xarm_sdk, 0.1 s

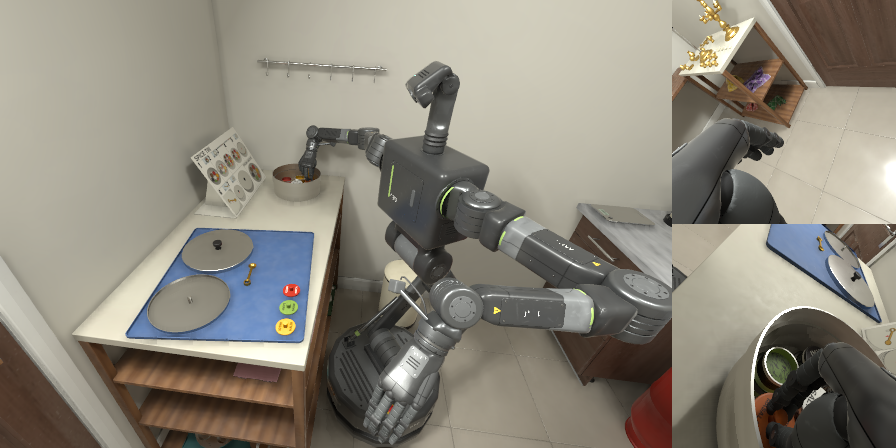R 108 -688 60, 0 -1 -100, 66 75 0, 4, tips 14 30 124, 23 48 125, 6 50 124, -10 43 56, -22 42 51. L 376 455 166, 0 -1 -100, -94 -34 0, 96, tips 15 12 123, 21 -106 124, 4 -106 125, -13 -107 122, -28 -104 102. Base. Camera 620 681 747, -37 -75 -55, -91 41 5
right.set_servo_cartesian([108.4, -688.1, 59.6, -179.8, 0.3, 138.7])
right.set_gripper_position(36)
right.move_thumb(14.0, 30.2, 123.5)
right.move_index(22.6, 48.4, 124.5)
right.move_middle(5.8, 50.0, 124.0)
right.move_ring(-9.8, 43.2, 56.0)
right.move_little(-21.7, 41.6, 50.8)
left.set_servo_cartesian([376.1, 454.5, 166.3, 180.0, -0.4, -70.3])
left.set_gripper_position(850)
left.move_thumb(15.1, 12.0, 123.1)
left.move_index(21.1, -105.7, 124.2)
left.move_middle(4.0, -106.2, 125.3)
left.move_ring(-12.5, -106.9, 121.6)
left.move_little(-28.1, -104.4, 102.2)
base.move(0.0, 0.0, 0.0)

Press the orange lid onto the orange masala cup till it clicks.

right.set_servo_cartesian([106.8, -689.2, 52.8, -180.0, 0.1, 138.7])
right.set_gripper_position(0)
right.move_thumb(16.2, 46.2, 119.4)
right.move_index(21.1, 43.0, 122.4)
right.move_middle(5.5, 44.6, 121.2)
right.move_ring(-9.9, 43.5, 56.0)
right.move_little(-21.0, 40.7, 51.5)
left.set_servo_cartesian([376.6, 453.0, 167.4, 180.0, -0.2, -70.3])
base.move(0.1, 0.0, 0.0)
